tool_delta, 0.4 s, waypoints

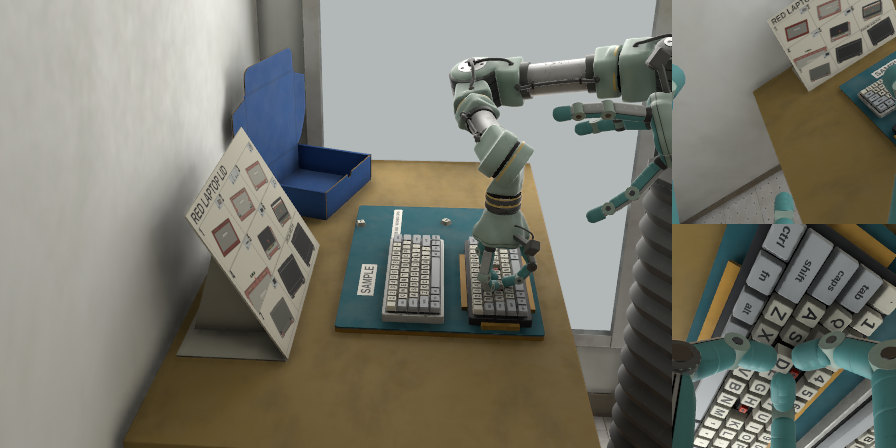R 269 757 1314, 0 100 0, -99 0 11, 14, tips 0 -14 133, 13 7 133, -14 7 133. L 307 400 1030, -89 37 28, 28 -5 96, 142, tips 0 82 147, 71 -41 147, -71 -41 147. Camera 802, -1 43 90, 100 2 0

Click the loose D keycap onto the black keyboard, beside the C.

R500500505500500500486t500504498i492496494m508496494 L500500500500500500500
